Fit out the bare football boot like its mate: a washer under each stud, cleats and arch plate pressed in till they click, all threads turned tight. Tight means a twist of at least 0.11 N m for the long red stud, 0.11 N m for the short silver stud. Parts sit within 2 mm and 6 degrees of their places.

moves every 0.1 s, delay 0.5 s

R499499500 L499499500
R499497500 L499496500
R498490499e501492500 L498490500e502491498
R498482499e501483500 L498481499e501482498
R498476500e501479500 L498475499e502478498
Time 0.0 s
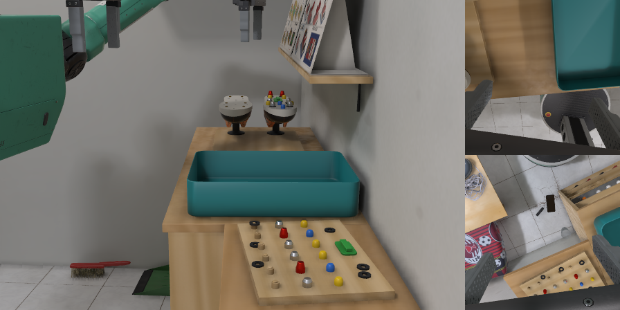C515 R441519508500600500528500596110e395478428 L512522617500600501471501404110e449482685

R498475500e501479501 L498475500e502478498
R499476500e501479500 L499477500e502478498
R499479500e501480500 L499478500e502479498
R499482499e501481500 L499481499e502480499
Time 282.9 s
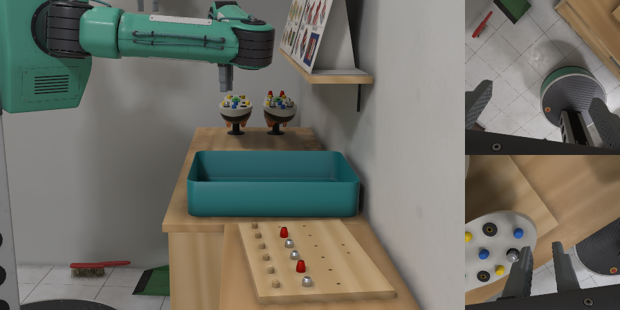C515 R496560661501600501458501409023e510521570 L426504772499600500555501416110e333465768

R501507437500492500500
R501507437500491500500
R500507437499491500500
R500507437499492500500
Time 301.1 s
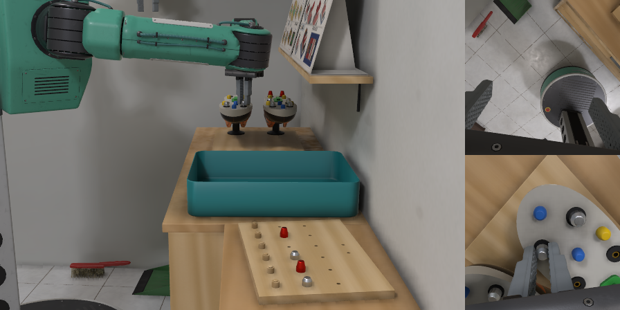C515 R508571683499600499419500559014e510524590 L426504773499600500555501416110e333465768

R499499499500552500500
R499499499500552500500
R499499499500552500500
R499499499500552500500
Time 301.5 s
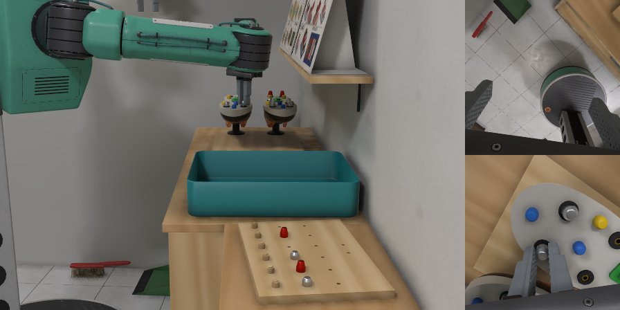C515 R508571683499600500440500580014e509525589 L426504773499600500555501416110e333465768

R499499499500553500500
R499499500500553500500
R499499500500552500500
R499499500500552500500
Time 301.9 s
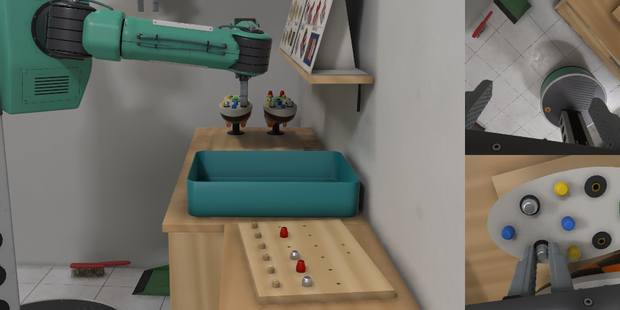C515 R508571683499600500526500597015e509527589 L426504772499600500555501416110e333465768

R500499500500552501500
R500499500500552500500
R500499500500553500500
R500499500500553500500
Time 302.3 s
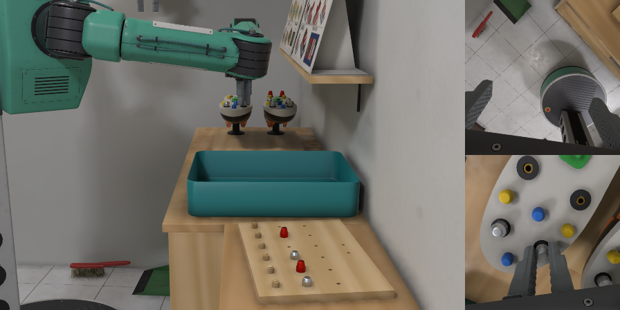C515 R508571683499600500588501548015e509529590 L426504772499600500555501416110e333465768

R500499500500552499500
R500499500500551499500
R500499500500535500500
R501499500501513500500
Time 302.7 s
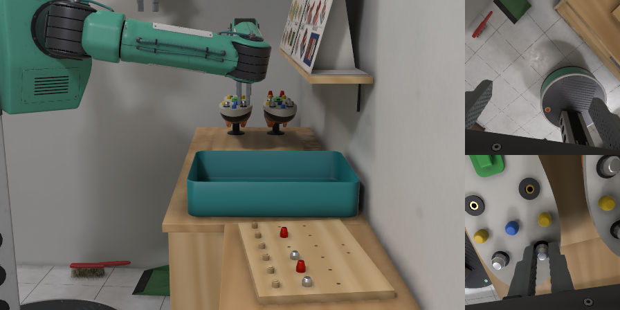C515 R508571683499600500596501470015e508531590 L426504772499600500555501416110e333465768

hold
hold
R500499499500500500500
hold
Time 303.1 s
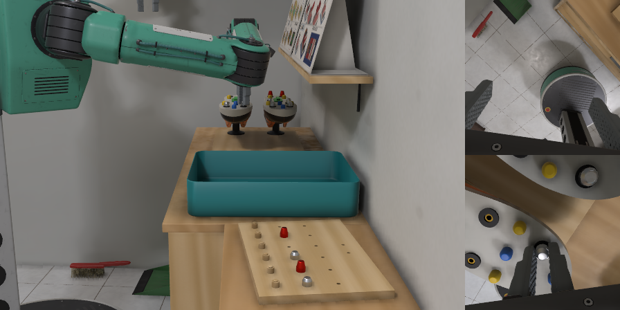C515 R508571683499600500554500416015e508533590 L426504772499600500555501416110e333465768

hold
hold
R499499499500500500500
hold
hold
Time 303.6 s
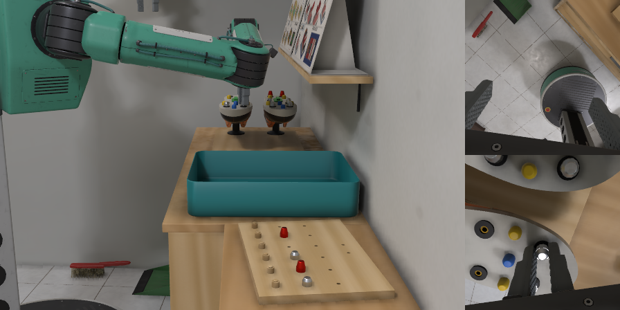C515 R508571683499600500544501410015e508533590 L426504772499600500555501416110e333465768

hold
hold
R499499499500500500510
R500499499500500500508
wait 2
R500499499501489499500
R500499499501468499500
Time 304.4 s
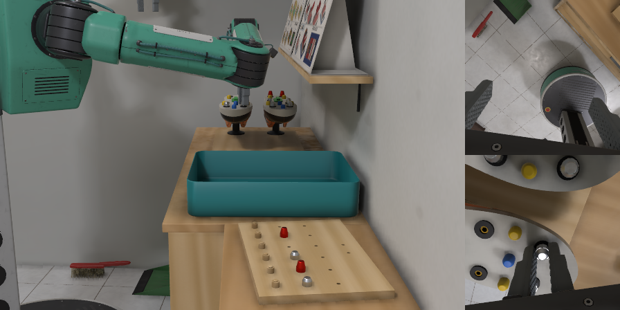C515 R508571683499600500544500410019e508533590 L426504772499600500555501416110e333465768

R500499499500453500500
R500500499500449500500
R499500499501448500500
R499499499501447501500
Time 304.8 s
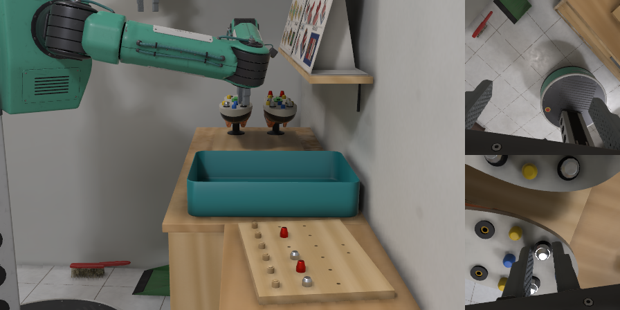C515 R508571683499600500544500410023e508533590 L426504773499600500555501416110e333465768

R500499498500447500500
R500499498500448500500
R499499499500448500500
R499499499500448500500
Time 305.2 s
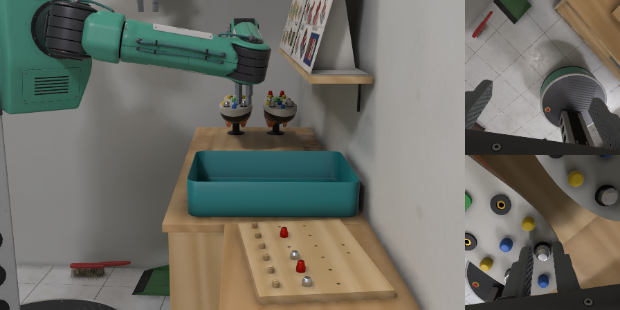C515 R508572683500600500592501461023e509531590 L426504773499600500555501416110e333465768

R499499499500448500500
R500499499500447500500
R500499499500447501500
R500499498500447501500
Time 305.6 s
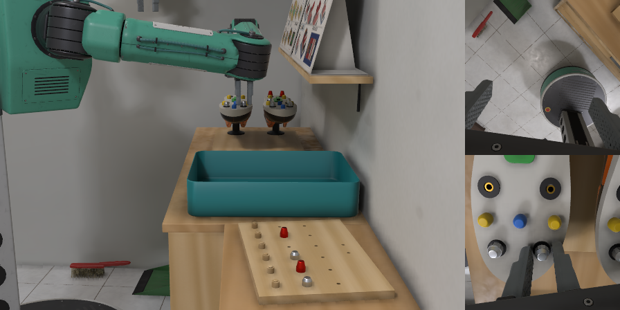C515 R508572683499600500592501540023e509528590 L426504773499600500555501416110e333465768

R500499498501448500500
R500499499501448500500
R499499499500448500500
R499499499500447500500
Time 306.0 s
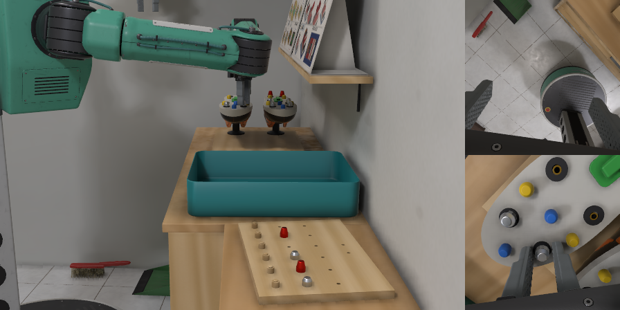C515 R508572683499600500544501590023e509527590 L426504773499600500555501416110e333465768

R499499499500458500500
R500499499500479500500
hold
hold
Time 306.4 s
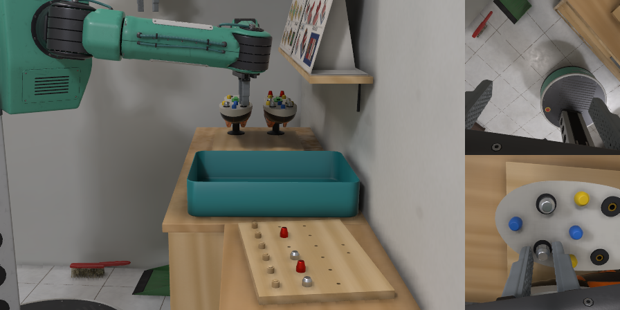C515 R508572683499600500456500590023e509525590 L426504772499600500555501416110e333465768

R499499498500501500477
hold
R500499498500500500500
hold
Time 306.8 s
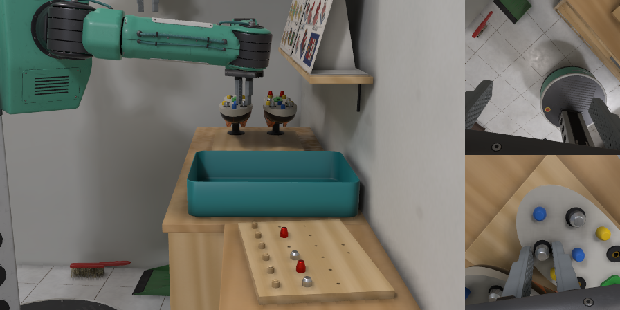C515 R508571683499600499419500558023e510524590 L426504773499600500555501416110e333465768

R500500499500502500500
R500500499500520500500
R499500499500541500500
R499500499500551500500
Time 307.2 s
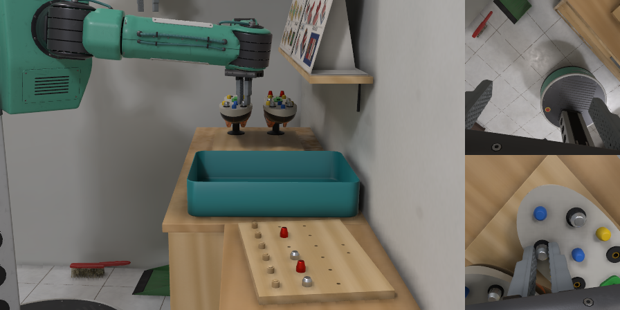C515 R508571683499600499419500559015e510524590 L426504773499600500555501416110e333465768

R499500499500552500500
R499500499500552500500
R499500499500552500500
R499500499500553500500
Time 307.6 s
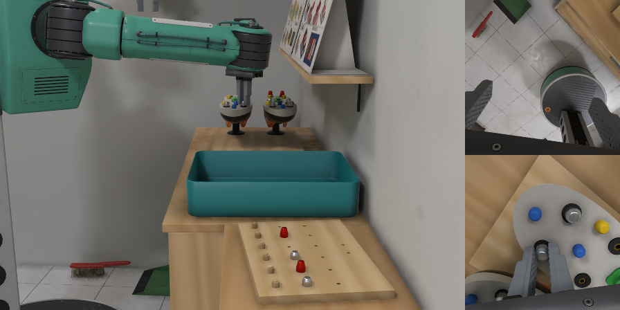C515 R508571683499600499441500581015e509525590 L426504772499600500555501416110e333465768

R499500499500553500500
R499500499500553500500
R499500499500552500500
R499500500500552500500
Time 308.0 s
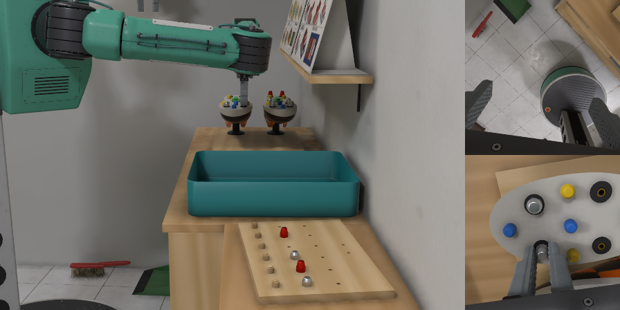C515 R508571683499600500518501598015e509526590 L426504772499600500555501416110e333465768

R499500500500553500500
R500500500500552500500
R500500500500551500500
R500500500500539500500
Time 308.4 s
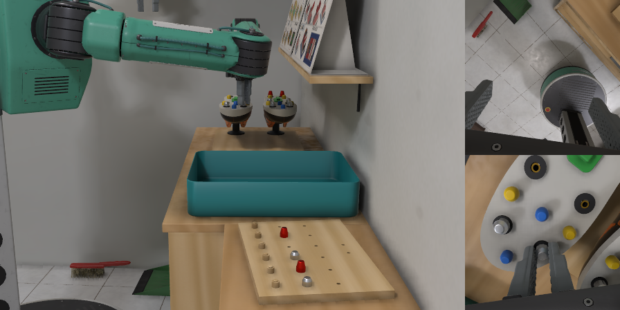C515 R508571683498600500583501555015e509528589 L426504772499600500555501416110e333465768

R500500500500525500500
R500500500500519500500
R500500500500517499500
R500500500500517499500
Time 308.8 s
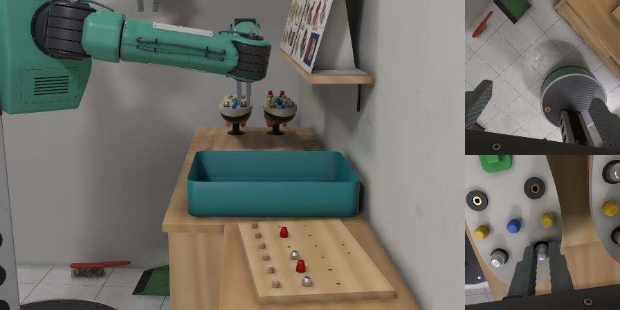C515 R508571683499600501599501488015e509530589 L426504772499600500555501416110e333465768

R500500500500519500500
R500500500500531500500
R500500500500542500500
R500500500500530499500
